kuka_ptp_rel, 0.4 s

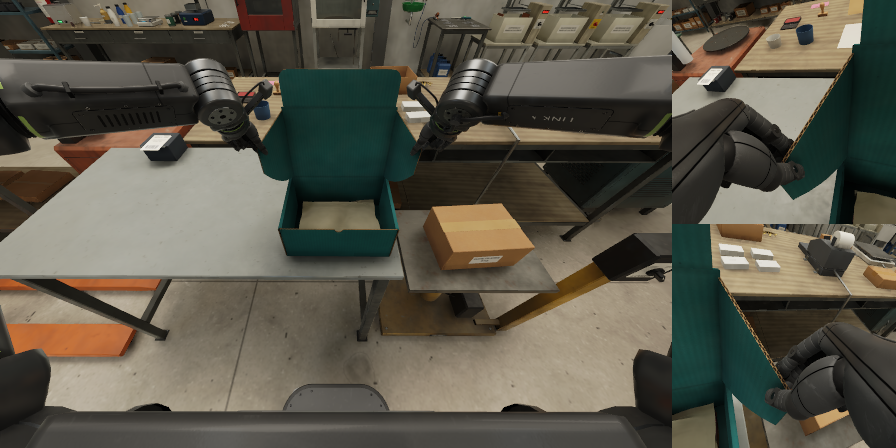R joints 124 42 -123 101 -105 62 -68, 612 -192 279, 20 33 -92, 76 -65 -7, 0, tips 14 31 104, 19 45 105, 6 42 105, -9 36 47, -18 35 43. L joints 121 41 -119 100 73 -64 112, 614 180 279, 20 -34 -92, -76 -65 7, 0, tips 15 -31 105, 21 -45 106, 5 -41 103, -8 -36 47, -19 -36 43. Torso joints 762. Base. Head 0 50. Camera 132 0 577, 64 0 -77, 0 -100 0

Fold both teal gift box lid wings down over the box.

R: PTP_REL {A1 0.06, A2 -3.33, A3 0.49, A4 1.34, A5 -0.53, A6 4.03, A7 8.15}
R: SET_middle({middle_x -0.5, middle_y -1.8, middle_z -0.9})
L: PTP_REL {A1 -0.10, A2 -3.48, A3 0.59, A4 1.13, A5 -0.62, A6 -4.41, A7 8.29}
L: SET_thumb({thumb_x -0.9, thumb_y 0.4, thumb_z -0.2})
L: SET_middle({middle_x 0.0, middle_y 1.2, middle_z -0.8})
